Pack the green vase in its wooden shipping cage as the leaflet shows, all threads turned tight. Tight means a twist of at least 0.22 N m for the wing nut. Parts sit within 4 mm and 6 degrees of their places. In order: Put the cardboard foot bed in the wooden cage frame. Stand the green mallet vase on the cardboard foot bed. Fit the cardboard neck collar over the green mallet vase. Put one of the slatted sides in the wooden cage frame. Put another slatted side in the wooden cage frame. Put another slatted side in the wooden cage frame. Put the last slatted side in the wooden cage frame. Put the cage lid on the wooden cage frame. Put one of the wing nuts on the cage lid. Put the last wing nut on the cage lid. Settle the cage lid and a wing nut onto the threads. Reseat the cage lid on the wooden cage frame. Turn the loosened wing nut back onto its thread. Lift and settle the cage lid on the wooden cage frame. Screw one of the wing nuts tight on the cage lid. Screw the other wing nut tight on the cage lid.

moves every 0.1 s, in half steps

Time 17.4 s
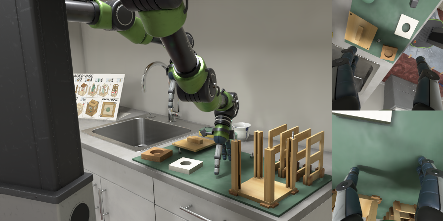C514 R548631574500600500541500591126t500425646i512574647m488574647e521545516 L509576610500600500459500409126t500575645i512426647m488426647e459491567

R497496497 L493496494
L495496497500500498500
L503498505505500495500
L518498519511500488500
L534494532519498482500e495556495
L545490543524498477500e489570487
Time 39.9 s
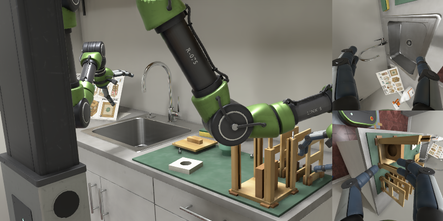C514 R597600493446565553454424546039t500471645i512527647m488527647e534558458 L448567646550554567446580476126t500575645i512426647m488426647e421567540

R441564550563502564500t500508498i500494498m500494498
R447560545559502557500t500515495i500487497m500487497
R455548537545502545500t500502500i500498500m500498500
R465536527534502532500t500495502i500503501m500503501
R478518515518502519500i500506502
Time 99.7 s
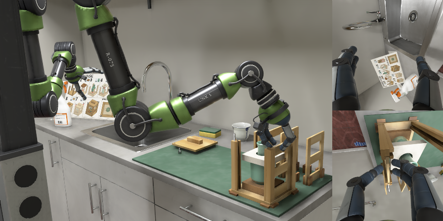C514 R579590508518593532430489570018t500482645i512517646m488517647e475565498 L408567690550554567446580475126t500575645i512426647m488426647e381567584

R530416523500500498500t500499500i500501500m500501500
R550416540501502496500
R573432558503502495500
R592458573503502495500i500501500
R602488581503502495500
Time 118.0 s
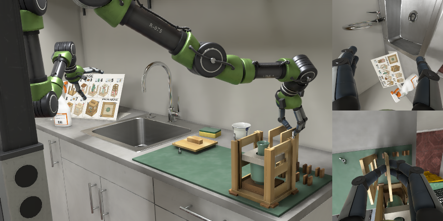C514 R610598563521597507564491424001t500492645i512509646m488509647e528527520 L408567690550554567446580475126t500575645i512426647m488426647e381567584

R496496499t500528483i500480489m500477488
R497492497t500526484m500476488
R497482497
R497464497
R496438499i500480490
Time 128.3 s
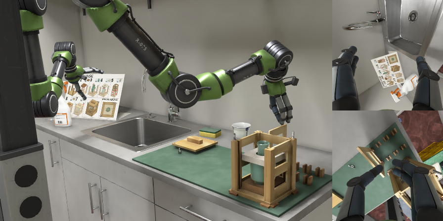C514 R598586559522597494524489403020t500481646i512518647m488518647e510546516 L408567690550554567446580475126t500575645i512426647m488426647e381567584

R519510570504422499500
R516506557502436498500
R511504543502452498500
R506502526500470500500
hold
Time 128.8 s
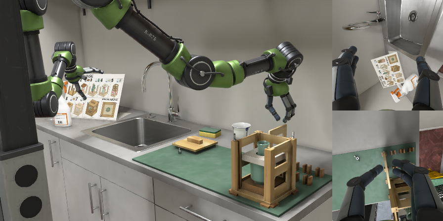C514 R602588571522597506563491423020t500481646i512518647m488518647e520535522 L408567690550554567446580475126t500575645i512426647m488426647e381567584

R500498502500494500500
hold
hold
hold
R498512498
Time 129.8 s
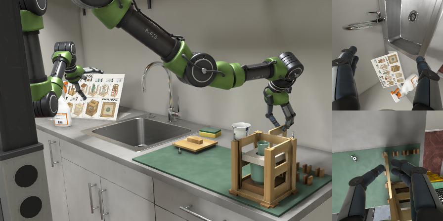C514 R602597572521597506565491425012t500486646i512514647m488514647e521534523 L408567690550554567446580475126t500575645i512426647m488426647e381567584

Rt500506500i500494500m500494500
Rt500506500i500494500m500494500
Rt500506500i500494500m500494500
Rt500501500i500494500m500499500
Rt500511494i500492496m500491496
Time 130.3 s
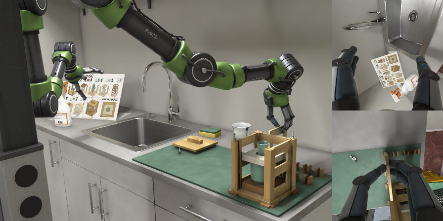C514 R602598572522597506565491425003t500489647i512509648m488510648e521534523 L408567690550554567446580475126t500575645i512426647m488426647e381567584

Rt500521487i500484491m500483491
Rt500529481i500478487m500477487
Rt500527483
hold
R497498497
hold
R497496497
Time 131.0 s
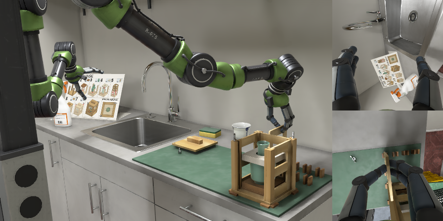C514 R602598572522597506565491425000t500492644i512509646m488509646e521534523 L408567690550554567446580475126t500575645i512426647m488426647e381567584

R498490500
R498472500
R498448500
R496418499
R496388499
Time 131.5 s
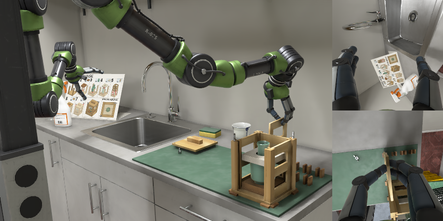C514 R602589572522597507565491425000t500492644i512509646m488509646e521535523 L408567690550554567446580475126t500575645i512426647m488426647e381567584

R497366497500502500500
R495354495500504500500
R488356483500512500500
R479362468500526500500
R463378446500546500500
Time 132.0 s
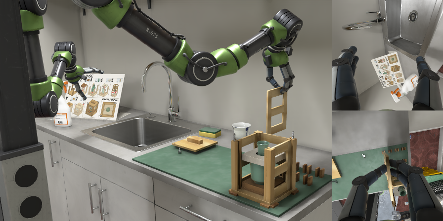C514 R600559569523597505558490419000t500492644i512509646m488509646e522533523 L408567690550554567446580475126t500575645i512426647m488426647e381567584

R448394424500564498500
R435412407498580498500
R429428399498588498500
R427442397498592498500
R428456395500592498500
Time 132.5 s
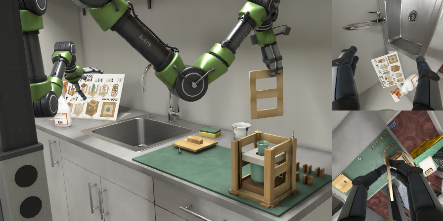C514 R587542549524597490502490401000t500492644i512509646m488509646e514543517 L408567690550554567446580475126t500575645i512426647m488426647e381567584

R430472396498594498500
R430488396498594498500
R432504396498592498500t500525485m500477488
R435518401498586498500
R444532415498574500500
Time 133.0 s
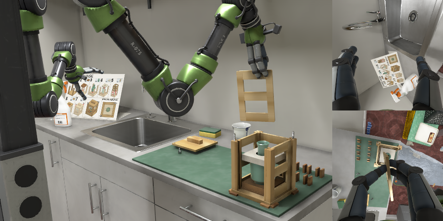C514 R572541527515596478440491421000t500492644i512509646m488509646e503552511 L408567690550554567446580475126t500575645i512426647m488426647e381567584

R458544435498556500500
R473546457498536500500
R485542476498520500500
R494532490
R497522497
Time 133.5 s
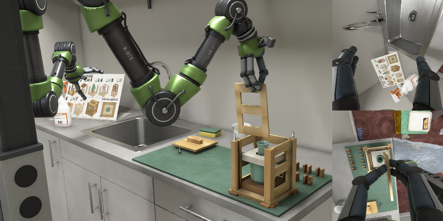C514 R567550520509596474424490436000t500492644i512509646m488509646e493558507 L408567690550554567446580475126t500575645i512426647m488426647e381567584

R498512500498500500500
hold
hold
R498498498
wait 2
R496498489
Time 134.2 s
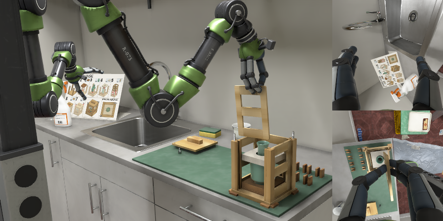C514 R567551520509596474424490436000t500492644i512509646m488509646e492559507 L408567690550554567446580475126t500575645i512426647m488426647e381567584

R493498478
R486498462
R483498451
R483498451
R487498460
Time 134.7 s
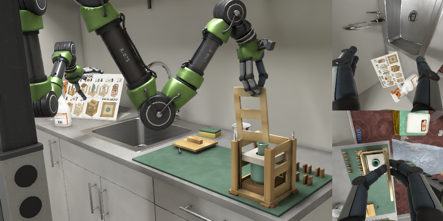C514 R565551512509596474424490436000t500492644i512509646m488509646e490560504 L408567690550554567446580475126t500575645i512426647m488426647e381567584

R493500478
R498502491
R498504498
R498504500
R498504498
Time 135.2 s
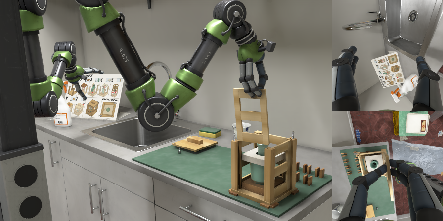C514 R565551510509596474424490436000t500492644i512509646m488509646e489560503 L408567690550554567446580475126t500575645i512426647m488426647e381567584

R498506498
R498508498
R498510500
R498508500
hold
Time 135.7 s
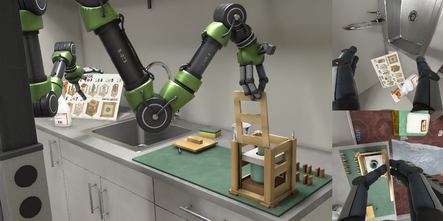C514 R565553510509596474424490436000t500492644i512509646m488509646e488561502 L408567690550554567446580475126t500575645i512426647m488426647e381567584

hold
hold
R494498501
R491500504
R491502504t500524486i500477488m500477487
R495506503
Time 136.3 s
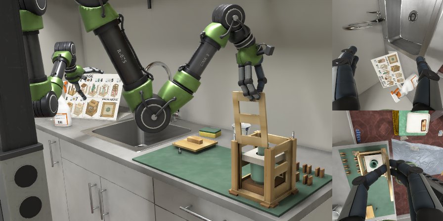C514 R564554511509596474424490436000t500492644i512509646m488508646e487561503 L408567690550554567446580475126t500575645i512426647m488426647e381567584

R498508500
R500510498
hold
hold
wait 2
R499502496502500500500
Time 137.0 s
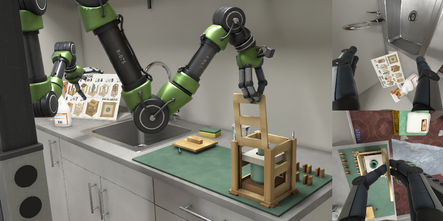C514 R564555511509596474424490436000t500492645i512509646m488508646e486561502 L408567690550554567446580475126t500575645i512426647m488426647e381567584

R501508494502500502500
R506520493503500505500
R510534494503500507500
R510554494505500507500
R508572494503500507500
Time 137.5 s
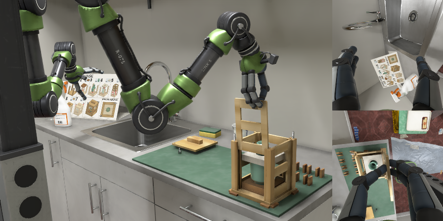C514 R566561510506597475424488436000t500492645i512509646m488508646e485562501 L408567690550554567446580475126t500575645i512426647m488426647e381567584

R503594495503500505500
R501610496
R498618498
R498616498
R498600500
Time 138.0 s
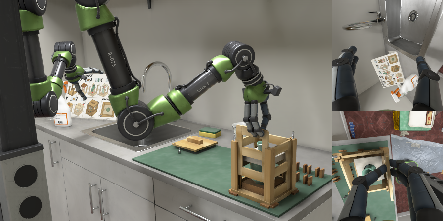C514 R566584509503597476425487436000t500492645i512509646m488508646e475565499 L408567690550554567446580475126t500575645i512426647m488426647e381567584

R498578500
R498550500
R498528500
R498510498
hold
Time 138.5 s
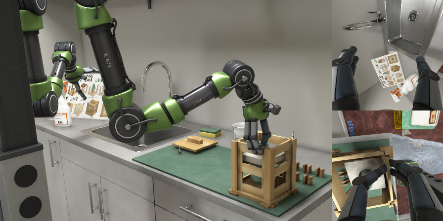C514 R567595509504597477425487436000t500492644i512509646m488508646e470566499 L408567690550554567446580475126t500575645i512426647m488426647e381567584

hold
Rt500513494i500488494m500487494
R498498500t500501500i500499500m500499500
Rt500499500i500501500m500501500
Rt500498500i500503500m500503500
Rt500497499i500503499m500503499
Rt500493500i500506500m500506500
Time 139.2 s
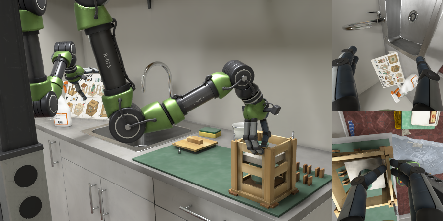C514 R566595509504597477425487435007t500488645i512512646m488512646e470566499 L408567690550554567446580475126t500575645i512426647m488426647e381567584

Rt500493500m500506500
Rm500504500
R498496498
R498482498
R498464500
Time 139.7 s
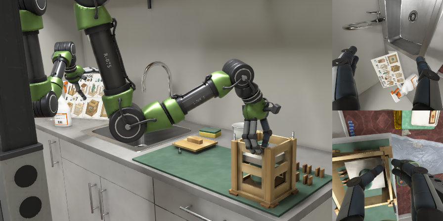C514 R566594509504597477425487435018t500482645i512517647m488517646e470566499 L408567690550554567446580475126t500575645i512426647m488426647e381567584

R497442505497494497500t500500501
R495430513493484494500t500494501i500506500m500506501
R488436526486466491500t500488500i500512499m500512500
R483452539479450485500t500489500i500511500
R478474550472434481500i500508500
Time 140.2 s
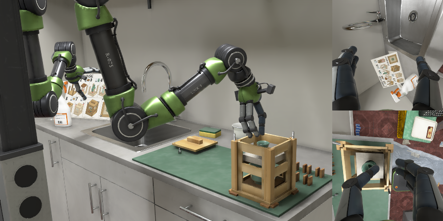C514 R565582514516594470439485422038t500472646i512527646m488527647e471566500 L408567690550554567446580475126t500575645i512426647m488426647e381567584

R476488558469426476500
R474498562467422476500
R474502562465420473500m500501500
R474502562465420473500
R475504562465420473500
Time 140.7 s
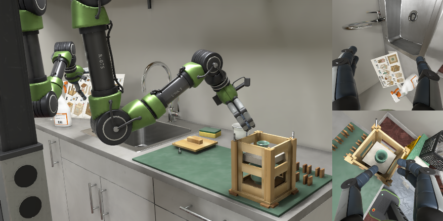C514 R561581527552579467487469406042t500470646i512529647m488529646e459567498 L408567690550554567446580475126t500575645i512426647m488426647e381567584

R475504564465422473500
R475504564465422473500
R473504564466422472500
R475504564466420472500
R475506566464420469500
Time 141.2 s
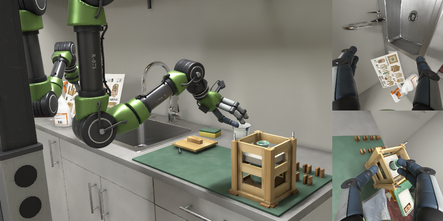C514 R556581542580558488529443423042t500470646i512529647m488529646e448567493 L408567690550554567446580475126t500575645i512426647m488426647e381567584

R475508566464422469500
R475510566464422467500
R477508566464424467500
R476510568465422465500
R476510570465424465500
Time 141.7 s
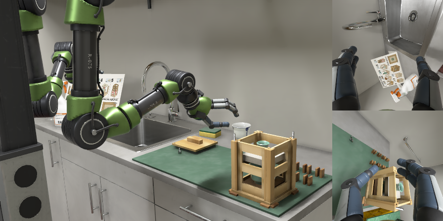C514 R552583558589538524545418465042t500470646i512529647m488529646e443566488 L408567690550554567446580475126t500575645i512426647m488426647e381567584

R476512570465424463500
R478512571466424461500
R478514571466424461500
R477516573466424459500
R477516573466426459500
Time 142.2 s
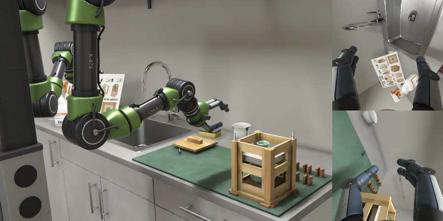C514 R547586575573526563526404510042t500470646i512529647m488529646e443566488 L408567690550554567446580475126t500575645i512426647m488426647e381567584

R479518573467426457500
R481518572467426457500
R481518572467426455500
R481518572467428455500
R479520573467428455500
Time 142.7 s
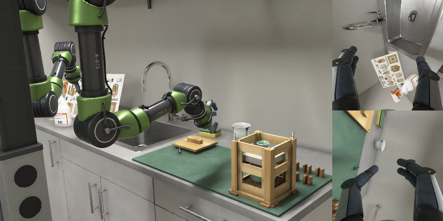C514 R542590592540527588481409536042t500470646i512529647m488529646e450567493 L408567690550554567446580475126t500575645i512426647m488426647e381567584

R481520574468428454500
R481522574468428454500
R481522572468428452500
R481522572468428454500
R481522572470428452500
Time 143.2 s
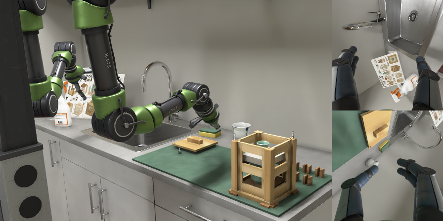C514 R537595608502542591433433532042t500470646i512529647m488529646e461567502 L408567690550554567446580475126t500575645i512426647m488426647e381567584

R481522572470430452500
R480522571470430452500
R480522571468430452500
R480524571468430452500
R481524572468428452500
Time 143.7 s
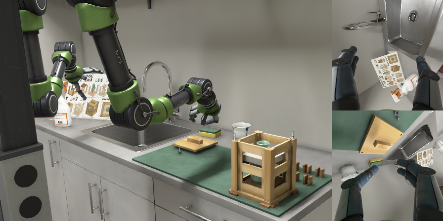C514 R533601624477565572406466500042t500470646i512529647m488529646e472563516 L408567690550554567446580475126t500575645i512426647m488426647e381567584

R481524572468428454500
R480524571468428454500
R478524571467428455500
R478524569469430458500
R479522565470434460500
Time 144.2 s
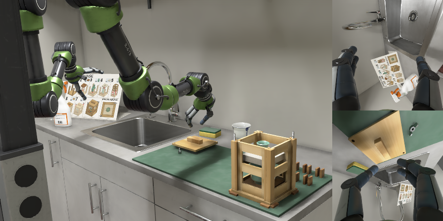C514 R529608639472588539411492454042t500470646i512529647m488529646e480555535 L408567691550554567446580475126t500575645i512426647m488426647e381567584

R481520557471440467500
R486514542477454474500
R491508529484468482500
R495504511492484490500
hold
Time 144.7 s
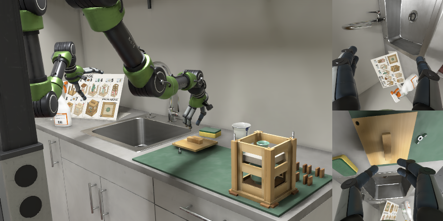C514 R526611646478596518427496432042t500470646i512529647m488529646e484546549 L408567691550554567446580475126t500575645i512426647m488426647e381567584

hold
hold
hold
hold
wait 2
R501498494497500497500
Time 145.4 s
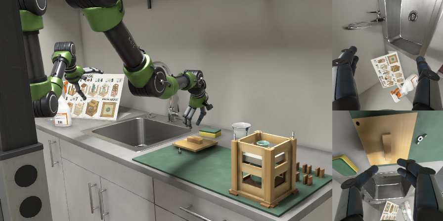C514 R526611646479596518427497432042t500470646i512529647m488529646e483546549 L408567691550554567446580475126t500575645i512426647m488426647e381567584

R502498490491500494500
R501498486484500490500
R501500486482500490500
R499512487484500490500
R500526492489500493500
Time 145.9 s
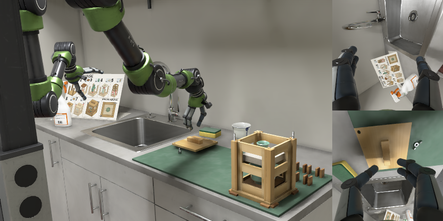C514 R527612644485599508426494433042t500470646i512529647m488529646e483544551 L408567691550554567446580475126t500575645i512426647m488426647e381567584

R499546494
R501562496
R499568496
R501562496t500504500i500496500m500496500
R499544496t500512500i500488500m500488500
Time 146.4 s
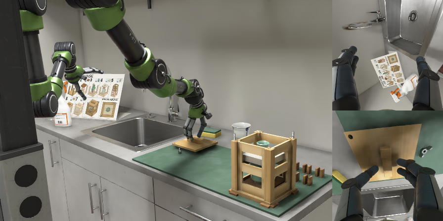C514 R527625644485599506426493433038t500472646i512527647m488527646e484540555 L408567691550554567446580475126t500575645i512426647m488426647e381567584

R499528496t500512500i500488500
Rt500512500i500488500m500488500
Rt500504499i500497499m500497499
Rt500511495i500492497m500492497
Rt500521489i500483493m500484493
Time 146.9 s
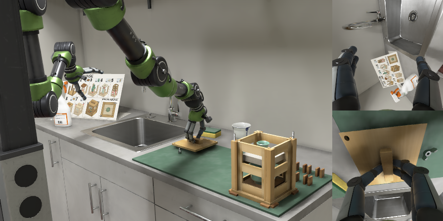C514 R527628644486599506426494433018t500483645i512517646m488517646e485538557 L408567690550554567446580475126t500575645i512426647m488426647e381567584

Rt500527485i500479490m500479491
Rt500525486
Rt500525487i500478490m500478491
hold
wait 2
R501492496
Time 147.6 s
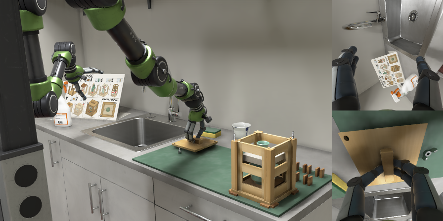C514 R527628644486599506426494433016t500485644i512517646m488517646e485538557 L408567691550554567446580475126t500575645i512426647m488426647e381567584

R501486496502502500500
R503474488510510502500
R507462479519520506500
R510452463532536512500
R515440454543548518500
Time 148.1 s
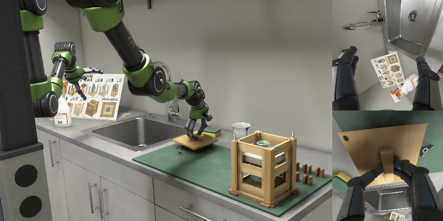C514 R528622642484597517420497440016t500485644i512517646m488517646e482547547 L408567691550554567446580475126t500575645i512426647m488426647e381567584

R515436444550558524500
R518430440552564531500
R519430437551566536500
R521430437550566540500
R521430437547566544500
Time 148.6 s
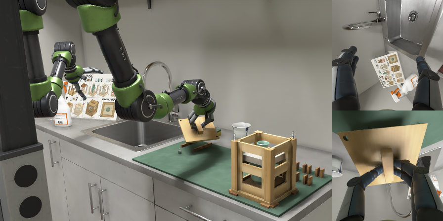C514 R532608630482579559402492481016t500485644i512517646m488517646e474561524 L408567690550554567446580475126t500575645i512426647m488426647e381567584

R521430437547566546500
R521430437544564549500
R521432435546562550500
R521434437546562552500
R519436437546562552500t500524488i500477490m500477490
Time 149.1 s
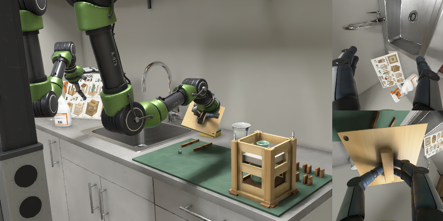C514 R537592618495549587411458519016t500485644i512517646m488517646e466566509 L408567690550554567446580475126t500575645i512426647m488426647e381567584

R519436437546562552500
R519438435546560552500
R519438435545560553500
R519442435545560553500
R519444437545560553500
